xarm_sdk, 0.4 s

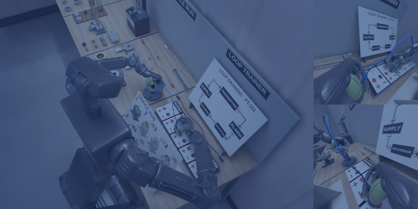R 402 -43 70, -40 68 -62, 86 51 1, 3, tips 17 33 107, 20 56 108, 7 45 63, -10 43 56, -22 42 50. L 427 159 127, -28 -69 -67, -93 37 0, 1, tips 16 -35 106, 19 -58 107, 7 -45 63, -10 -44 56, -22 -42 51. Base. Camera -86 -566 1294, 32 47 -82, 82 -58 -1
right.set_servo_cartesian([402.1, -43.1, 69.9, 179.1, -51.5, 121.5])
right.set_gripper_position(24)
right.move_thumb(17.1, 32.8, 106.9)
right.move_index(19.9, 56.1, 108.1)
right.move_middle(6.7, 45.1, 62.9)
right.move_ring(-10.0, 43.3, 55.5)
right.move_little(-21.9, 42.1, 50.5)
left.set_servo_cartesian([427.3, 159.1, 126.8, -179.9, -47.6, -112.0])
left.set_gripper_position(10)
left.move_thumb(16.1, -35.2, 105.6)
left.move_index(18.7, -57.9, 107.4)
left.move_middle(6.6, -44.8, 62.7)
left.move_ring(-10.0, -43.8, 55.6)
left.move_little(-21.8, -42.0, 50.5)
base.move(0.0, 0.0, 0.0)

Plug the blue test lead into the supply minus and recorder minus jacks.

right.set_servo_cartesian([402.8, -43.0, 64.9, 179.4, -48.6, 121.5])
right.set_gripper_position(0)
right.move_thumb(17.6, 39.9, 101.8)
right.move_index(21.2, 43.0, 99.2)
right.move_middle(6.7, 45.1, 63.0)
right.move_ring(-10.2, 43.6, 55.4)
right.move_little(-21.5, 42.1, 50.4)
left.set_servo_cartesian([427.1, 159.1, 126.6, -179.9, -47.6, -112.0])
left.set_gripper_position(0)
left.move_thumb(17.1, -44.4, 102.2)
left.move_index(20.9, -46.2, 100.2)
left.move_middle(6.5, -44.8, 62.8)
left.move_ring(-10.1, -43.8, 55.4)
left.move_little(-21.3, -42.1, 50.8)
base.move(-0.1, 0.1, 0.0)
